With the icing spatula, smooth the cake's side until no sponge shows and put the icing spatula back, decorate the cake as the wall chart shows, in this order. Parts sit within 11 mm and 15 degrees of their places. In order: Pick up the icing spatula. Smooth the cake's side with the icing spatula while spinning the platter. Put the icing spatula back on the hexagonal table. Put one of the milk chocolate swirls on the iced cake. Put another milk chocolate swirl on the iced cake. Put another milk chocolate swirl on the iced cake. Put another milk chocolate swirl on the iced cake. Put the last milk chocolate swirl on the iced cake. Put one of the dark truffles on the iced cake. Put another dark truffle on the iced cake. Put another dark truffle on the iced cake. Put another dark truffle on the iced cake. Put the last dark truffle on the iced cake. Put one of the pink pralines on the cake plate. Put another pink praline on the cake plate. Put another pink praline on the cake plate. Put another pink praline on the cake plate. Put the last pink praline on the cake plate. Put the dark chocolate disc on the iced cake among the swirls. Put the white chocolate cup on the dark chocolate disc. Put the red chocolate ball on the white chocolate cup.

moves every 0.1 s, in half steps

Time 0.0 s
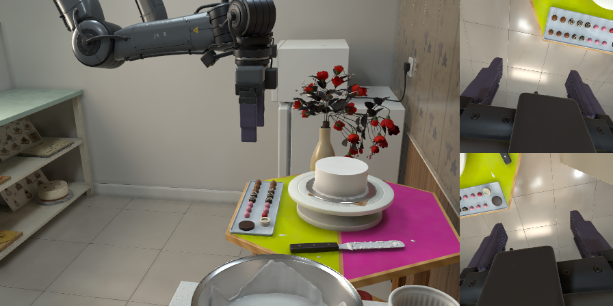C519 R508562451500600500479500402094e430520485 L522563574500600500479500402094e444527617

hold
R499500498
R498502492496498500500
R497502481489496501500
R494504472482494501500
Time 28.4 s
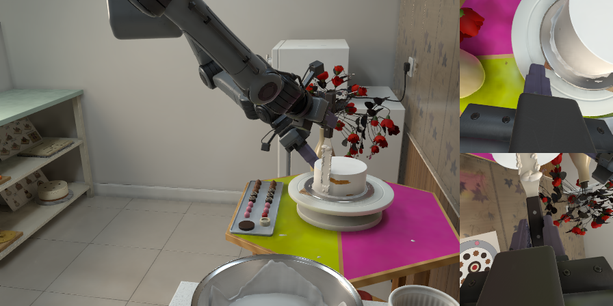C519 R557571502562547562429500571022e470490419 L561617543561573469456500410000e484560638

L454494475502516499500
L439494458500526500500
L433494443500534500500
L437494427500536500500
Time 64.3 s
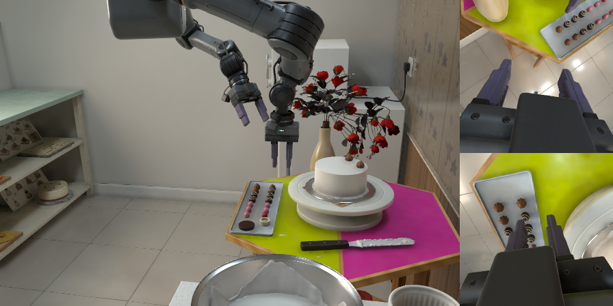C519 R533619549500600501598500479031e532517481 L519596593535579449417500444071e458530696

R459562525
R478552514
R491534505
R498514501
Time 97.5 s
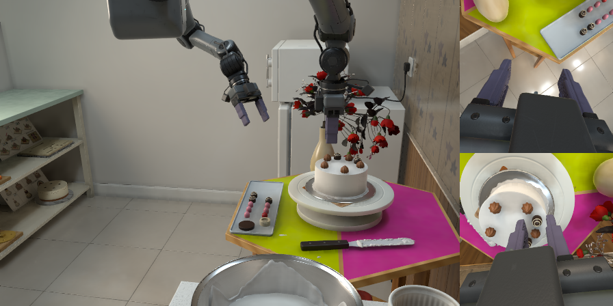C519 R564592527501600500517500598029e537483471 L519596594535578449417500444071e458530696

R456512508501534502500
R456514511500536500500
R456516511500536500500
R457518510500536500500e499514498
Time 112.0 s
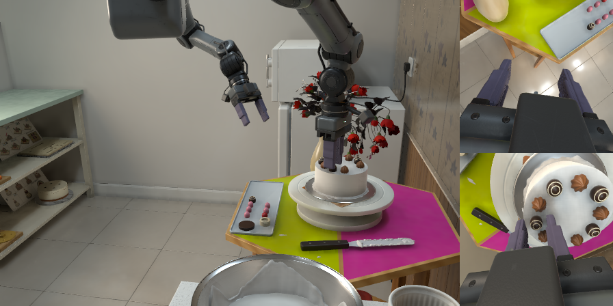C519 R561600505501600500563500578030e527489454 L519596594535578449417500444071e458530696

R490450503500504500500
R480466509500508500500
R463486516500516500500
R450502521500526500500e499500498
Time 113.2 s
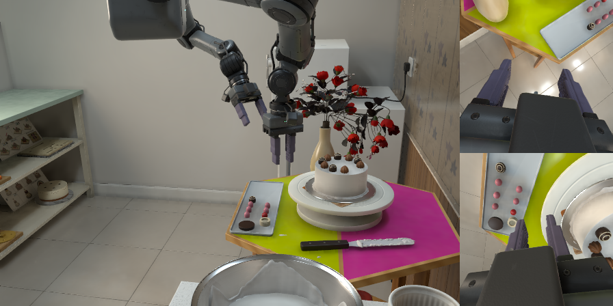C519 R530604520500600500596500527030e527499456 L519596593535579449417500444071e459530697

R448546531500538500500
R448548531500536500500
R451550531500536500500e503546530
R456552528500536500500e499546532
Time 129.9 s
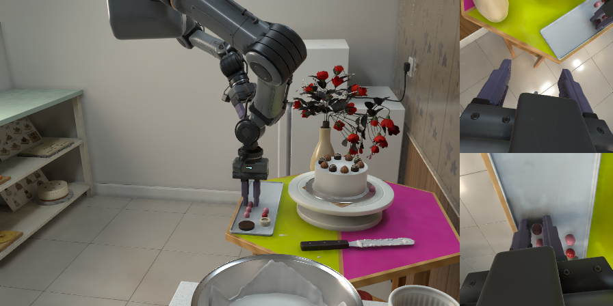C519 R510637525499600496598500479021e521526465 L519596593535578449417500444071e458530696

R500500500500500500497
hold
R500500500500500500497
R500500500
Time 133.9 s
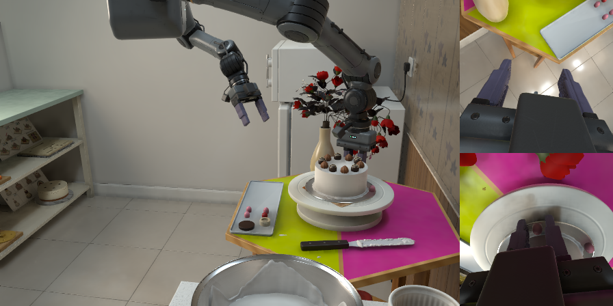C519 R583620531498600497578500437027e538509494 L519596593535578449417500444071e458530696

R500494500
R504470503
R507444508
R507426508500498500500
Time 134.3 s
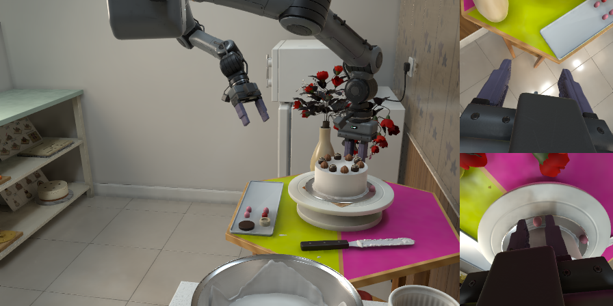C519 R584611532498600497578500437027e539506492 L519596593535578449417500444071e458530696

R500420504500494500500
R486424499498490501500
R468432495499488503500e498454458
R443448488501486502500e491460441
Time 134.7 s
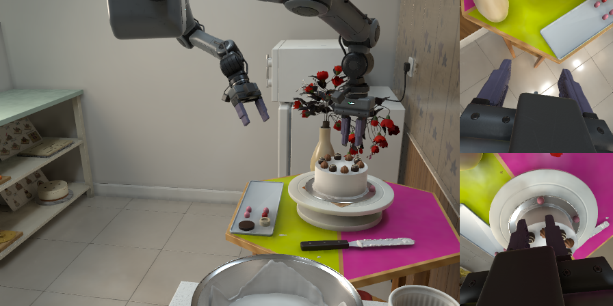C519 R579595532498600497582500443027e540496484 L519596594535578449417500444071e458530696

R421466481500486500500e483476432
R406486478498486501500e482490437
R403500480501484502500e478500444
R405514481501484502500e478508451
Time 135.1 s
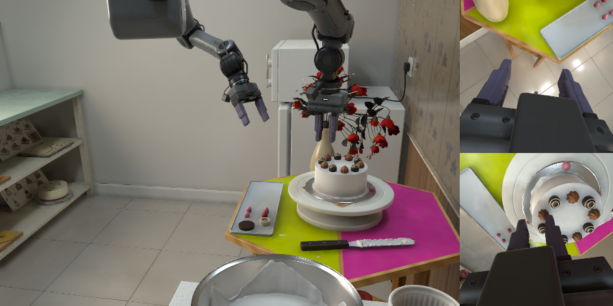C519 R559592527499600496589500453027e535492470 L519595593535578449417500444071e458530696

R407526480500484500500e480510459
R409538479500484500500
R414544476501486502500
R420554475499486503500
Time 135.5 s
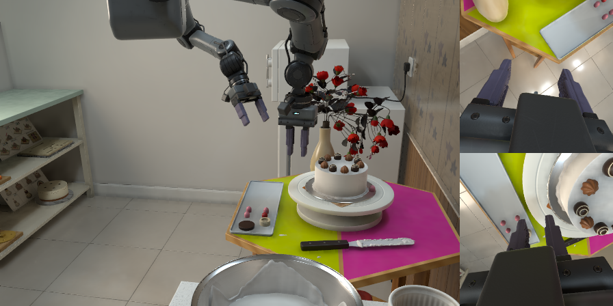C519 R539601522499600496593500464027e531497461 L519596593535578449417500444071e459530696

R425562475498484501500
R431568478500484500500
R438574479500484500500
R450578479500486500500e483540493
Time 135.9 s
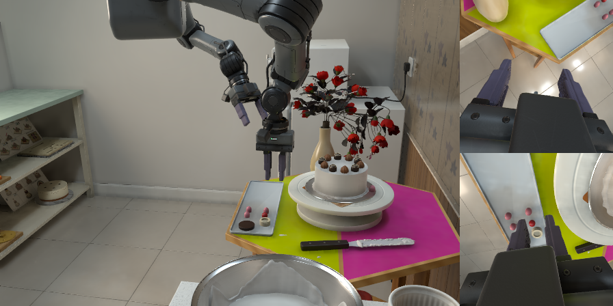C519 R525617517499600495597500476027e526506458 L519596593535579449417500444071e459530696

R462576484502490499500e486536499
R476564490
R488548495500498500500
R497526499
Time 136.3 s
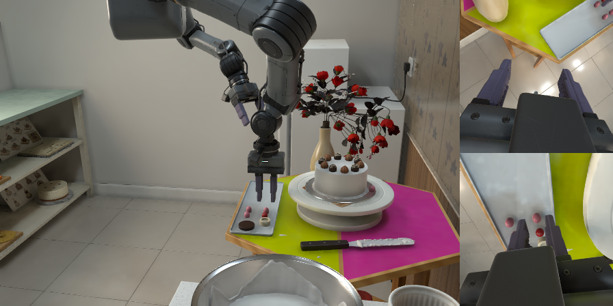C519 R520630515499600495598500479027e524514459 L519596593535579449417500444071e459530696

R500508500
hold
hold
R500524500501500502497
R500546500
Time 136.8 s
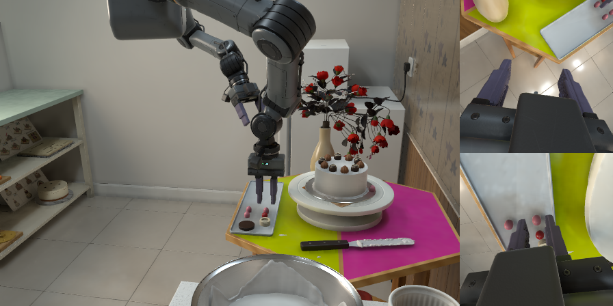C519 R520632515499600496598500479027e523515459 L519596593535578449417500444071e459530696

R497536499500502500500
R500514500
R502504499500500500497
hold
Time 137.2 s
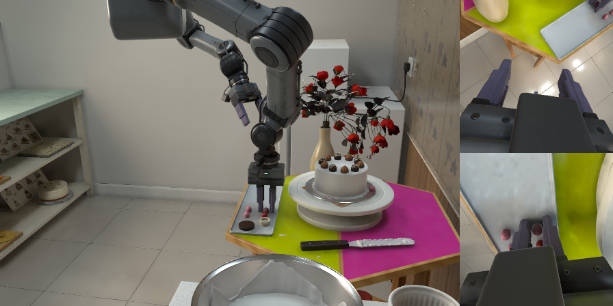C519 R520637515499600496598500479021e523518461 L519596593535578449417500444071e459530696

R500500500500500500497
hold
R500498500500500500497
hold
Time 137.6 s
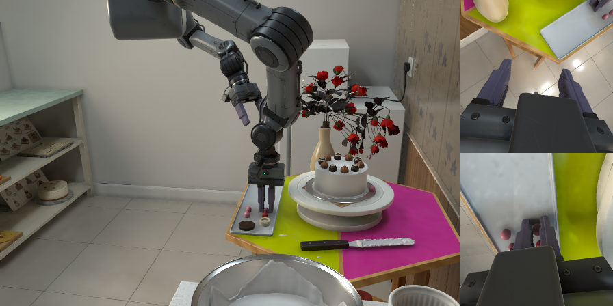C519 R520637515499600496598501479015e523518461 L519596593535578449417500444071e459530696

R500500500500500500497
R500496500
R500476500500500500497
R502456499
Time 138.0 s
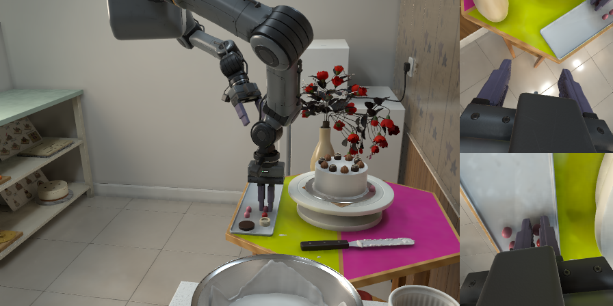C519 R520635515499600496598501479014e523517460 L519596594535578449417500444071e459530697

R505450502500494500497e509468491
R508452507500486500500e513468500
R517450514500476500500e517468507
R526448518500470500500e521464509
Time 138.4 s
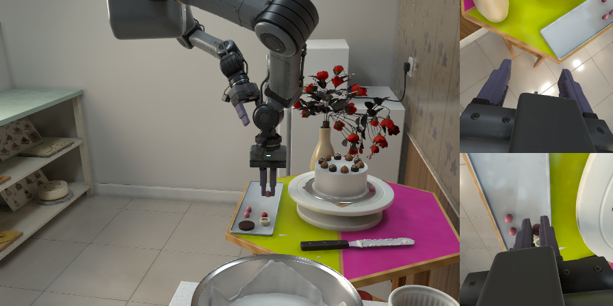C519 R522624516499600496599500489014e525510459 L519596593535578449417500444071e458530696

R536450524500466500500
R544454526500466500500
R549462528500466500500
R554468528498466501500
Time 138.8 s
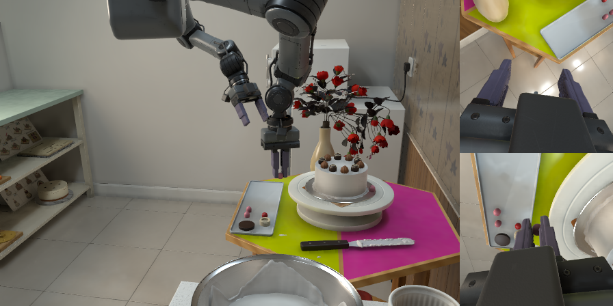C519 R531614522501600496599500515014e530503463 L519596593535578449417500444071e458530696

R557472530500466500500
R559478529500466500500
R560486526500466500500e521476534
R560490526500468500500
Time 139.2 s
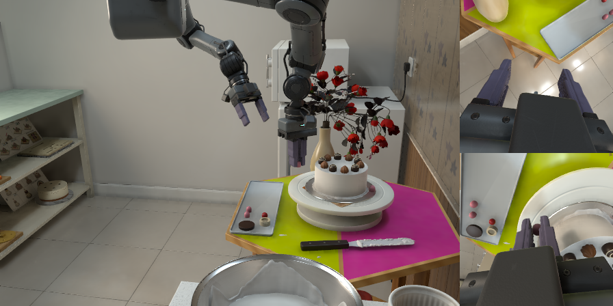C519 R544609528501600496591500541014e535498471 L519596593535578449417500444071e458530696

R554496523500472500500
R545506519500478500500
R534524513
R526538506
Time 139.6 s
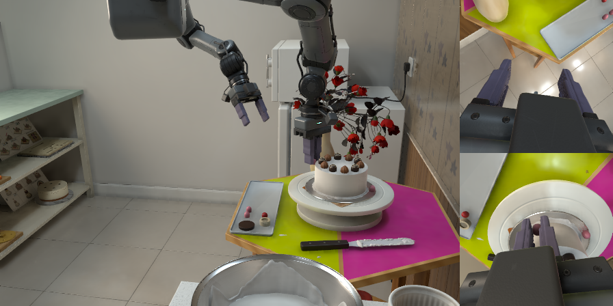C519 R555611533502600496584501555014e538498478 L519596593535578449417500444071e458530696

R516542500
R509540495
R503530496
R501518497
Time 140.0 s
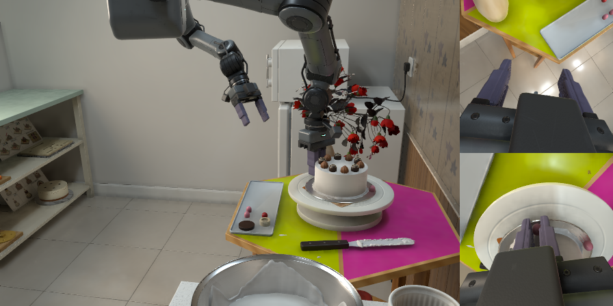C519 R557619532502600496584501555014e537503480 L519596593535578449417500444071e458530696

R501508497
R502502499499498498500
R500500500
hold
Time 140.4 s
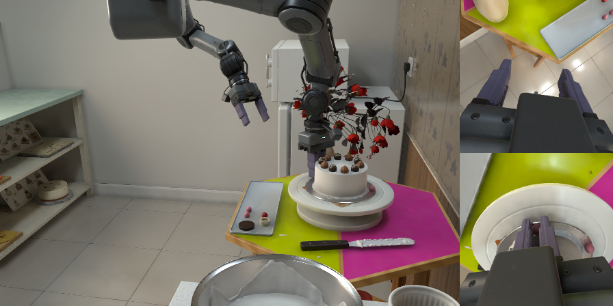C519 R557620532502600496583500555014e537504481 L519596593535578449417500444071e458530696

hold
hold
R500500500501500502513
hold
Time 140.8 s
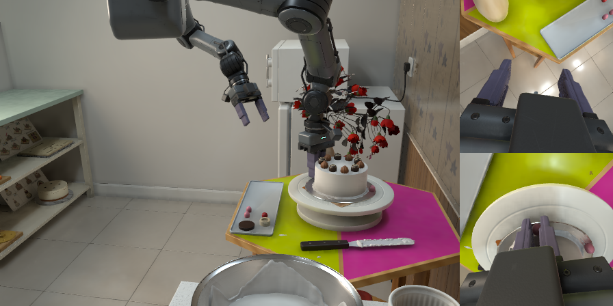C519 R557620532502600496583500555014e537504480 L519596593535578449417500444071e458530696

hold
hold
hold
hold
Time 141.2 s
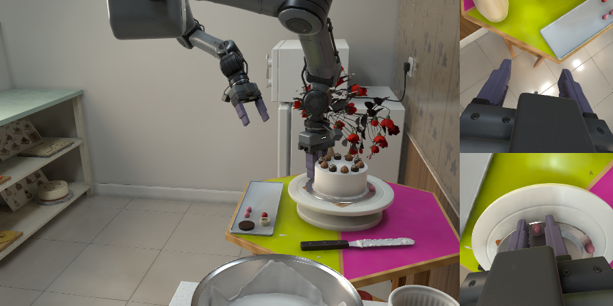C519 R557620532502600496583501555027e537504480 L519596593535578449417500444071e458530696

hold
hold
R499484503
R495456507e505470493
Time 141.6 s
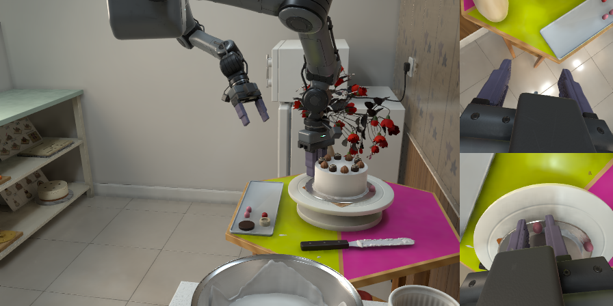C519 R557617533502600497583500555027e537503480 L519596593535578449417500444071e458530696

R489444506502502499500e504464486
R481456499502506499500
R466474491503514501500
R447490483505524502500
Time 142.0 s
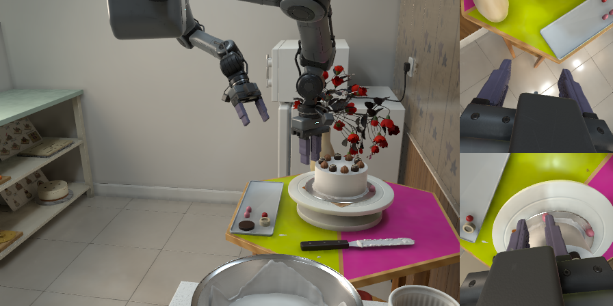C519 R551609532502600498587499548027e537497475 L519596594535578449417500444071e458530696

R435504476508530502500
R428514473508532502500
R426518472508534502500e468518445
R426522472508534502500e464518442
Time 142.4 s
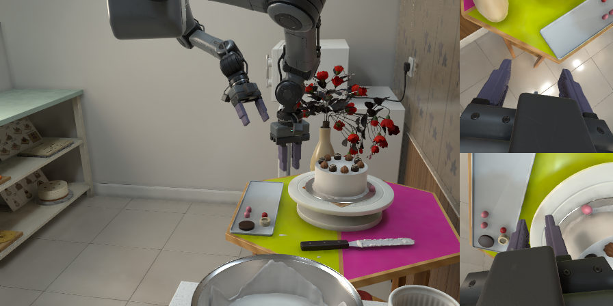C519 R535612526501600504597498525027e530501462 L519596593535578449417500444071e458530696

R426524472508534502500e459526445
R426528472510534501500e452528446
R428530473510534501500e451524447
R432534471510534501500e448524451
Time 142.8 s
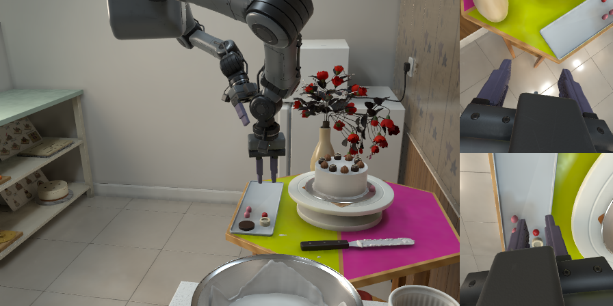C519 R519618520502599511600499498027e520506450 L519596593535578449417500444071e458530696

R438538475508532502500
R448538480508530502500
R463540486505522502500
R476542490
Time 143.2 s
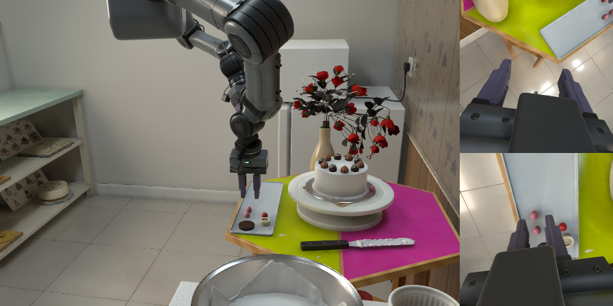C519 R509627515503599515598501479027e511512443 L519596593535578449417500444071e459530697

R488532495502502499500
R495516498
hold
hold
hold
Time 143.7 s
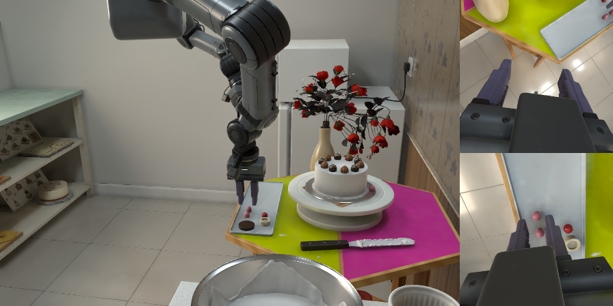C519 R508630515503599516598500479027e509514443 L519596593535578449417500444071e459530696

R503522501500500500497
R503544501
R499536503
R500514500499500498497
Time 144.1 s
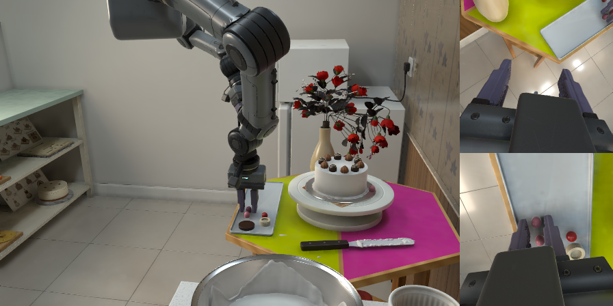C519 R508637515503599516598500479024e510518445 L519596594535579449417500444071e459530696

R502502499
R500500500500500500497
hold
R500500500500500500497
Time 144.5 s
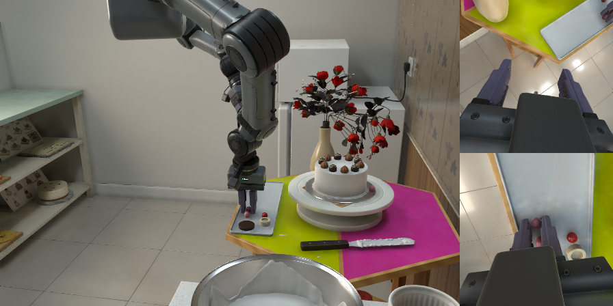C519 R508637515503599515598500479018e510518446 L519596593535578449417500444071e459530696

hold
R500500500500500500497
hold
R500496500500500500497
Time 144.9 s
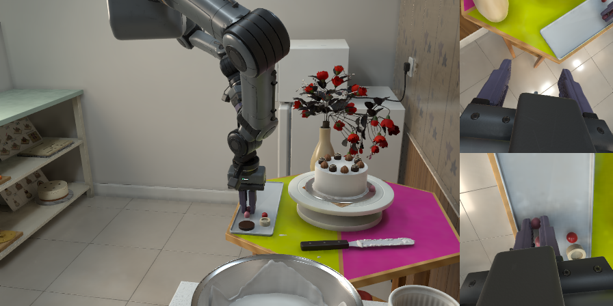C519 R508637515503599515598500479014e510518446 L519596593535578449417500444071e459530696

R500476500e505484497
R502456499500500500497
R505454497500506500500
R508462498500516500500
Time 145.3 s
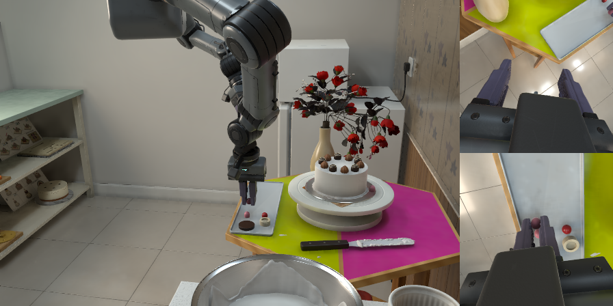C519 R508629515504599515597500477013e510514443 L519596593535578449417500444071e458530696

R517466498500524500500
R528466496500530500500
R533468493500534500500
R535470492500534500500
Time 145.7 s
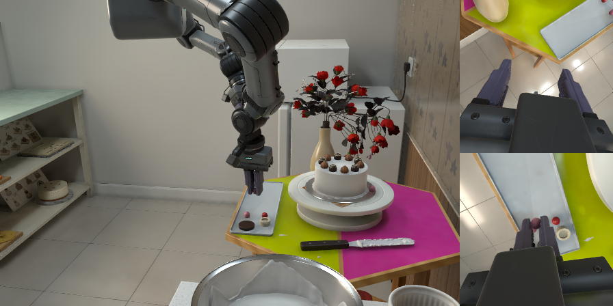C519 R514622514507599514590500456013e508510440 L519596593535578449417500444071e458530696

R537472493500534500500
R539474492500534500500e507484501
R539476492500534500500
R541478491500534500500
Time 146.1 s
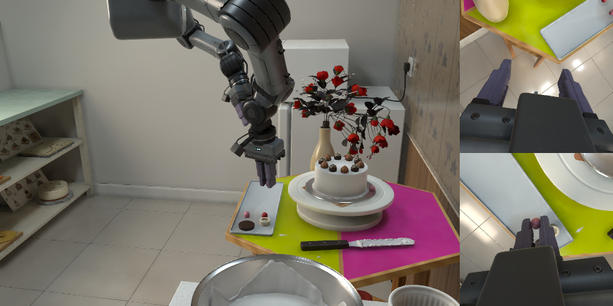C519 R522616512511599512575500434013e509507439 L519596593535578449417500444071e458530696

R541480491500536500500
R541480491500534500500
R544480492500534500500
R544482489498534501500
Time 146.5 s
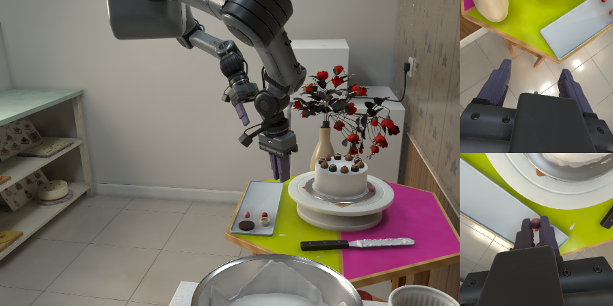C519 R531611510514599509555500416013e510505440 L519596593535578449417500444071e458530696

R543486490498534501500
R544490492500534500500e515494510
R539494492500530500500e514492508
R536500494500524500500e512498509
